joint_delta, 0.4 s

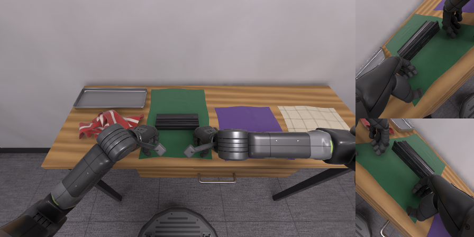R joints 65 43 -91 131 28 -76 79, 363 -82 841, -4 4 -100, 97 26 -3, 37, tips 15 21 124, 21 73 125, 4 73 125, -13 74 121, -28 76 109. L joints 18 26 -37 131 17 -92 35, 366 96 842, -4 -4 -100, -96 26 3, 38, tips 15 -20 124, 21 -73 125, 3 -73 125, -13 -74 121, -28 -75 109. Torso joints 294. Base. Head 0 50. Camera 87 0 1378, 61 0 -79, 0 -100 0

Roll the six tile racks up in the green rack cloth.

R494500497496492505500501t500500500i500500500m500500500r500500500l500500500 L493501497494494512499501t500500500i500500499m500500500r500500500l500500500 B500500500
